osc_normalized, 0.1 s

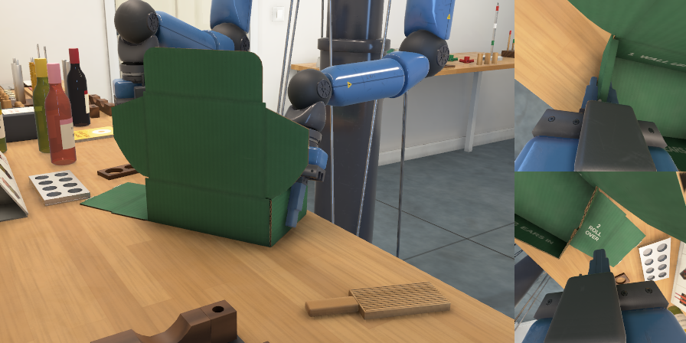R 461 -217 114, 0 0 -100, 73 -69 0, 0. L 474 81 26, 45 1 -89, 4 -100 0, 14. Base. Camera 1227 413 371, -85 -43 -30, -46 89 0

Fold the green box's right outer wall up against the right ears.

[-0.006, -0.035, -0.005, -0.001, -0.003, -0.115, 0.99, 0.000, 0.000, 0.000, 0.000, 0.000, 0.000, 0.80, 0.000, 0.000, 0.000]
